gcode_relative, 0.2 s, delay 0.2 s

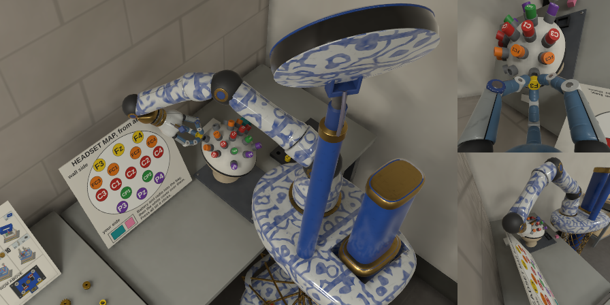R 476 144 971, -35 -65 -68, 21 65 -73, 15, tips 0 -15 146, 14 7 146, -13 8 146. Base. Camera -493 748 2331, 49 -37 -79, -61 -79 -1

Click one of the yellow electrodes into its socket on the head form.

G91 G1 X-1.3 Y-3.2 Z-2.9 A0.0 B0.0 C0.0 S0.2
